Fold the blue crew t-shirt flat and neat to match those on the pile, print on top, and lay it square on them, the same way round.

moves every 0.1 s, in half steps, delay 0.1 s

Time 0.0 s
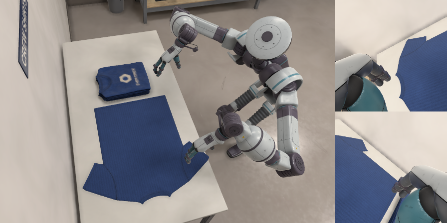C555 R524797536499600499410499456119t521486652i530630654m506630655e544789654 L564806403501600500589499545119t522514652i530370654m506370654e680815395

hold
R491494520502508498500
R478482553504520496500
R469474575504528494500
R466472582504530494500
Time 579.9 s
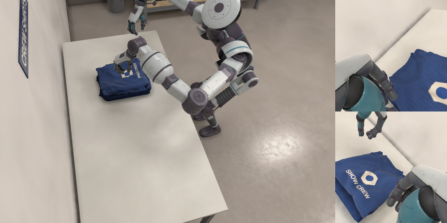C555 R474803632517598505426516435040t521528654i530588655m506588655e513794746 L460815548515599504599486496016t521460653i530424654m506424654e561788471

L573470487502506498500t500505500i500495500m500495500
L573472487502506496500t500502500i500498500m500498500
L571476487502506496500t500504500i500496500m500496500
L567478487502506498500t500501500i500499500m500499500
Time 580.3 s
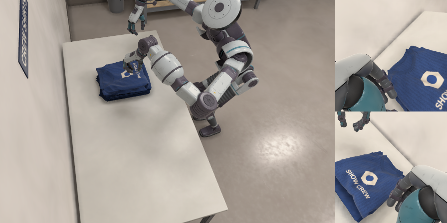C555 R474802632517598505426516435040t521528654i530588655m506588655e513793746 L475809545515599504599485492024t521464653i530420654m506420654e571787464

L566480489t501504500i500496500m500496500e547492478
L564482491502504498500t501502500i500498500m500498500
L560484491500506498500t500505500i500496500m500496500
L554488492t500501500i500499500m500499500
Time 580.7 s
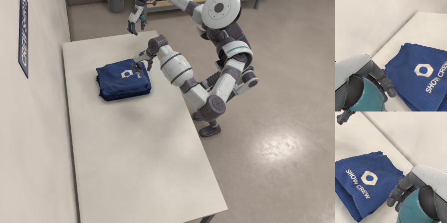C555 R474803631517598505426516435040t521528654i530588655m506588655e513794746 L489805543515599505598485488030t521467653i530417654m506416654e581786458

L548490494502504498500t500504500i500496500m500496500
L540492494
L524496497
hold
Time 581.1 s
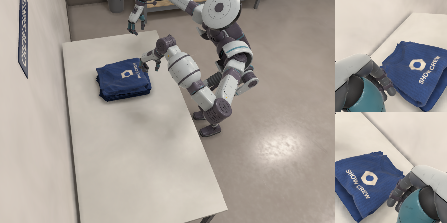C555 R474803632517598505426516435040t521528654i530588655m506588655e513794746 L500802541516599505598485485038t521471653i530413654m506413654e589787455

L500500500
L498500500500502498500
hold
hold
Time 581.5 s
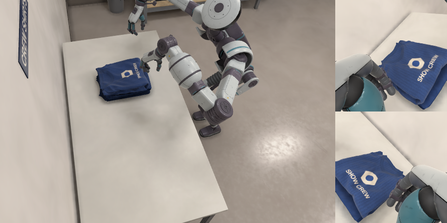C555 R474803632517598505426516435040t521528654i530588655m506588655e513794746 L501802541517598505598484485040t521472653i530412654m506412654e589787455

Li500499500
Lt519494501i500486501m500494502
Lt550469491i502459496m500472505
Lt562444472i505435483m500431494
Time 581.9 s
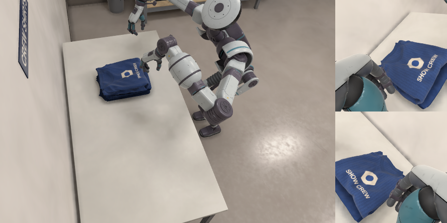C555 R474803632517598505426516435040t521528654i530588655m506588655e513794746 L501802541517598505597484484044t534469654i530402655m506407656e589787455

Lt542428453i507433468m501415474
Lt500428446i505460474m501437468
Lt483454464i503481483
Lt483482488i501492492m500490490
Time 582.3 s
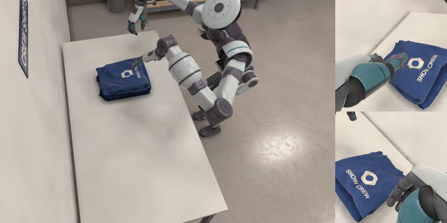C555 R474803632517598505426516435040t521528654i530588655m506588655e513794746 L501802541517598505598484484038t586382596i537329626m506317632e589787455

Lt492496499
Ri500501500 Li500498498
Rt519508500i500513501m500506501 Lt498499500
Rt550530491i502543496m500532504
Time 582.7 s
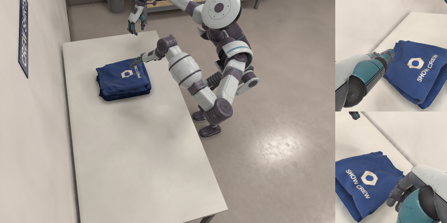C555 R474803632517598505426516435040t522528654i530589655m506589655e513794746 L501802541517598505598484484035t573372592i538323620m506311626e589787455

Rt562555472i506571478m500561498
Rt542571453i507566468m500575482
Rt500571446i505539473m501557475
Rt483546465i502517484m501530480
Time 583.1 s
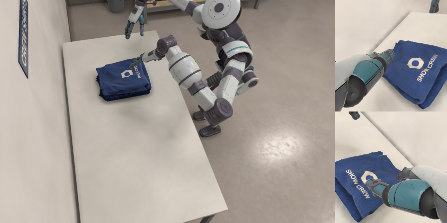C555 R474803631517598505426516435050t592595616i536666630m505664647e513794746 L501802541517598505598484484035t572372592i538323620m506311626e589787455

Rt486520484i501507493m501513489
Rt492505498m500510490
L500502500
R498504500498496502500 L500506500500502502500
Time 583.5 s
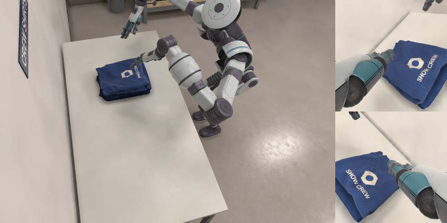C555 R474803632517598505426516435034t574628592i538677620m506687629e513794746 L501802541517598505598484484035t572372592i538323620m506311626e589787455

R498510498496492504500 L498510500500508504500
R498514500494488504500 L498512500502510506500
R498516500494488504500 L496516500502512508500e516510493
R496516500494488504500 L496518500502514508500
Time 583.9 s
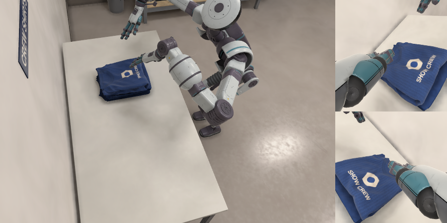C555 R474805631514599503430512430035t572628592i538677620m506689626e514795748 L500804541514599505597488479035t572372592i538323620m506311626e590788454

R496518498492486506500 L496518500502514510500
R496522498492484506500 L496522500502514510500
R498522498492484506500 L496524502502514510500
R498524498490484506500 L496526502504516510500
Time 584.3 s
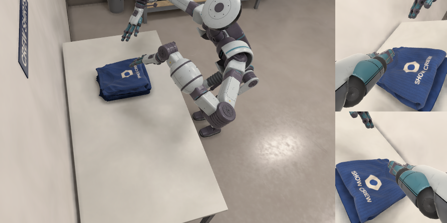C555 R473809631509600500438506422035t572628592i538677620m506689626e517798751 L499808541508600505595494469035t572372592i538323620m506311626e594792453

R496526498490484506500 L496528502504518510500
R496528498490482506500 L494528502505518512500
R496530496490482508500 L494530502503518512500
R498532496490482508500 L494532502503518512500
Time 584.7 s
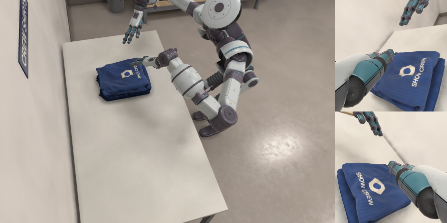C555 R472814630504600494448497415035t572628592i538677620m506689626e520803754 L498814542500600507590503457035t572372592i538323620m506311626e597797451

R498532496490480508500 L494534504505520512500
R498534496490480508500 L494536506505520512500
R498536494490480508500 L494536506505520512500e520518495
R498536496488480509500 L496536506505520512500
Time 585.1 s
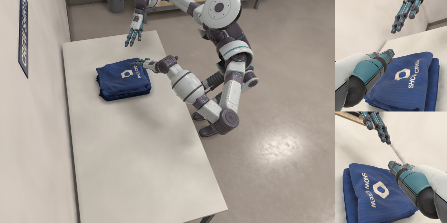C555 R471821629499599488461488408035t572628592i538677620m506689626e523807757 L496821543493599510582511444035t572372592i538323620m506311626e601803450

R498536496488480507500 L496538504505520514500
R498538496490482506500 L494540506505520512500
R498540494490484504500 L494542506504518510500
R498542494490486502500 L494542506506514508500
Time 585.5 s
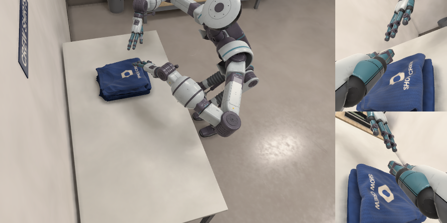C555 R471829627495598480476480405035t572628592i538677620m506689626e527811760 L495829545486598514572520433035t572372592i538323620m506311626e605807449

R498542494490488502500e510512508 L494542506506510508500
R498540492490490500500 L494542508508510506500
R498540492490490500500 L494542510508510506500
R500544490492490500500 L492542510508510506500
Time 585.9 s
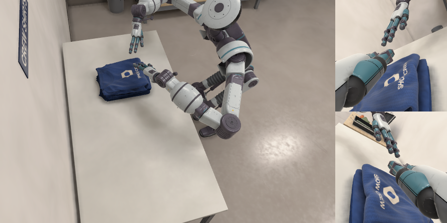C555 R470837626496596473484473405035t572628592i538677620m506689626e529814761 L494838546483596520565527429035t572372592i538323620m506311626e607813449

R500544490492490500500 L492544510506510506500e502520502
R501542488492492500500 L492544510506510506500e500518502
R501542488492492500500 L494542510506510506500
R501540488492492500500 L494540510506508504500
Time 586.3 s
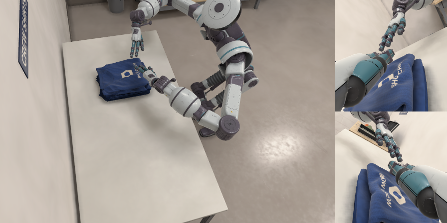C555 R470846623497594467491467406035t572628592i538677620m506689626e529818761 L492847549480594526558533426035t572372592i538323620m506311626e607817449

R500540490492492500500 L492538510506508504500
R502538490494492500500 L494538510506508504500
R502536490494492500500 L494538510506508506500
R502532490494492502500e498514494 L496534510504506504500
